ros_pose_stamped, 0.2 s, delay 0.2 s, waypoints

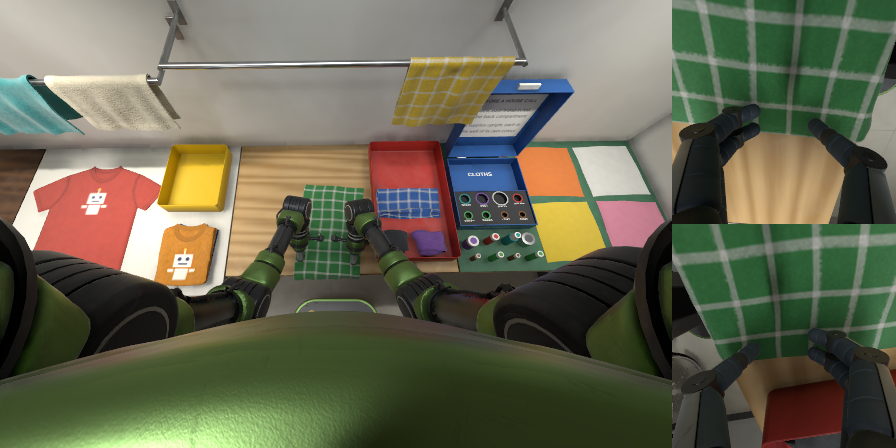R 366 -67 32, 4 0 -100, 100 -8 4, 52, tips 0 -35 146, 12 34 146, -12 34 147. L 379 125 31, 5 0 -100, -100 7 -5, 52, tips 0 35 145, 12 -34 146, -12 -34 146. Base. Head 0 69. Camera 93 0 1015, 36 0 -93, 0 -100 0
right_pose: {position: {x: 0.3662, y: -0.0675, z: 0.0319}, orientation: {x: 0.734, y: 0.679, z: 0.012, w: 0.014}}
right_gripper: {position: 0.0523}
right_thumb: {thumb_x: 0.0000, thumb_y: -0.0354, thumb_z: 0.1455}
right_index: {index_x: 0.0115, index_y: 0.0341, index_z: 0.1462}
right_middle: {middle_x: -0.0115, middle_y: 0.0340, middle_z: 0.1466}
left_pose: {position: {x: 0.3790, y: 0.1252, z: 0.0310}, orientation: {x: -0.683, y: 0.730, z: -0.018, w: 0.016}}
left_gripper: {position: 0.0523}
left_thumb: {thumb_x: 0.0000, thumb_y: 0.0355, thumb_z: 0.1454}
left_index: {index_x: 0.0115, index_y: -0.0339, index_z: 0.1465}
left_middle: {middle_x: -0.0115, middle_y: -0.0339, middle_z: 0.1464}
base: {forward: 0.0000, left: 0.0000, turn_left: 0.000}
head: {pan: 0.001, tilt: 1.199}

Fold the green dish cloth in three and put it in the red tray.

right_pose: {position: {x: 0.3682, y: -0.0675, z: 0.0199}, orientation: {x: 0.733, y: 0.680, z: 0.013, w: 0.015}}
right_gripper: {position: 0.0528}
right_thumb: {thumb_x: 0.0000, thumb_y: -0.0356, thumb_z: 0.1455}
right_index: {index_x: 0.0115, index_y: 0.0344, index_z: 0.1463}
right_middle: {middle_x: -0.0115, middle_y: 0.0343, middle_z: 0.1466}
left_pose: {position: {x: 0.3810, y: 0.1252, z: 0.0190}, orientation: {x: -0.681, y: 0.732, z: -0.019, w: 0.016}}
left_gripper: {position: 0.0529}
left_thumb: {thumb_x: 0.0000, thumb_y: 0.0358, thumb_z: 0.1454}
left_index: {index_x: 0.0115, index_y: -0.0343, index_z: 0.1465}
left_middle: {middle_x: -0.0115, middle_y: -0.0343, middle_z: 0.1465}
base: {forward: -0.0004, left: -0.0008, turn_left: 0.000}
head: {pan: 0.002, tilt: 1.197}
